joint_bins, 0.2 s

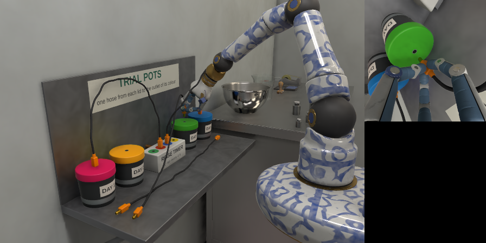R joints 58 31 39 104 1 16 -34, 615 -209 166, 63 1 -77, 77 5 63, 6, tips 0 -7 143, 13 4 145, -12 4 145. Torso joints 533. Base. Camera 1 855 484, 49 -82 -29, -86 -51 -2

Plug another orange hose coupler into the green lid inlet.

123 132 123 124 127 135 131 0 128 128 128 128 128 128 128 128 128 128 128 128 128
